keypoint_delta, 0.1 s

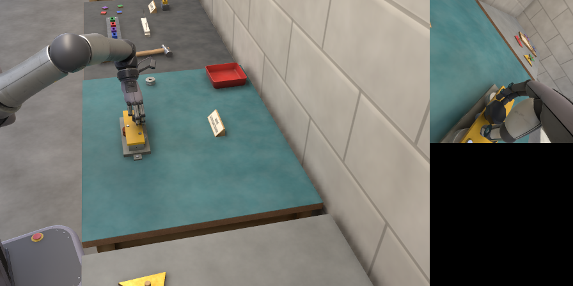R -223 760 1131, 0 100 0, 28 0 -96, 47, tips 13 10 105, 20 68 105, 5 69 106, -9 34 55. Base. Camera 830, 1 60 80, 100 -1 0

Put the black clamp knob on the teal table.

R499500500538500495462500505t500499500i500500500m500500500r500500500 B500500500
